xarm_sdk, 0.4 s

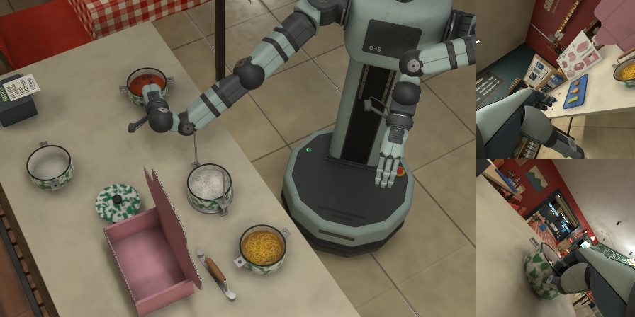R 350 -664 44, -42 -26 -87, -75 -45 49, 0, tips 14 36 104, 18 47 105, 4 46 105, -10 51 101. L 563 39 252, 37 0 -93, -93 1 -37, 81, tips 13 10 103, 18 -89 104, 3 -89 105, -11 -90 102. Base. Camera 1514 -81 1574, -55 -14 -82, -27 96 2
right.set_servo_cartesian([349.7, -664.4, 44.3, 150.5, -0.2, -59.0])
right.set_gripper_position(0)
right.move_thumb(13.5, 35.9, 103.7)
right.move_index(17.9, 47.3, 105.2)
right.move_middle(4.3, 45.7, 105.2)
right.move_ring(-10.4, 51.3, 101.4)
left.set_servo_cartesian([562.9, 39.4, 252.2, -158.3, 0.4, -90.4])
left.set_gripper_position(850)
left.move_thumb(12.6, 10.3, 103.3)
left.move_index(17.8, -89.0, 104.3)
left.move_middle(3.4, -89.5, 105.3)
left.move_ring(-10.6, -90.1, 102.1)
base.move(0.0, 0.0, 0.0)

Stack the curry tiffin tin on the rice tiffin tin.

right.set_servo_cartesian([350.2, -664.6, 63.4, 150.4, -0.2, -58.2])
right.set_gripper_position(2)
right.move_thumb(20.6, 77.1, 71.3)
right.move_index(15.7, 17.5, 87.2)
right.move_middle(4.4, 30.7, 96.1)
right.move_ring(-9.6, 44.5, 99.5)
left.set_servo_cartesian([563.1, 39.3, 252.2, -158.2, 0.4, -90.4])
base.move(0.1, 0.1, 0.0)
